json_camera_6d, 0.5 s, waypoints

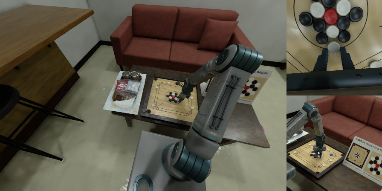R 329 39 879, 0 58 81, 68 -60 42, 27. Base. Camera 1265, 0 -58 -82
{"arm": {"position": [0.329, 0.039, 0.879], "rotation": [-0.731, -0.556, 0.396, 0.682, -0.595, 0.424], "gripper": 0.027}, "base": [0.000, 0.000, 0.000]}

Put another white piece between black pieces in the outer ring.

{"arm": {"position": [0.325, 0.045, 0.892], "rotation": [-0.723, -0.561, 0.403, 0.691, -0.586, 0.423], "gripper": 0.038}, "base": [0.000, 0.000, 0.000]}
